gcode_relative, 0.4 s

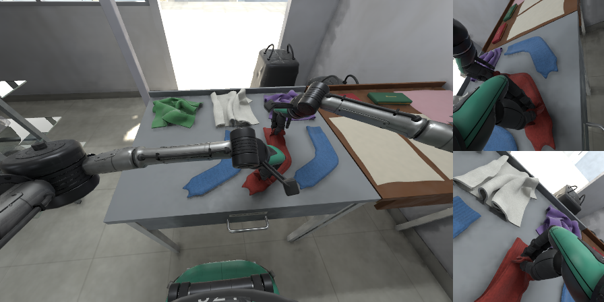R 581 -241 844, -3 0 -100, 100 2 -3, 0, tips 16 37 125, 22 52 126, 5 50 127, -12 47 122, -28 49 109. L 386 -158 846, 1 -2 -100, -57 82 -2, 0, tips 13 -37 125, 18 -51 125, 3 -49 125, -12 -47 122, -27 -49 109. Base. Head -5 42. Camera 147 -7 1267, 63 -6 -77, -9 -100 1

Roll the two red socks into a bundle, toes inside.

T1 G91 G1 X3.3 Y7.5 Z-18.4
T2 G91 G1 X3.2 Y7.5 Z-18.4 A0.0 B0.0 C0.0 S0.4
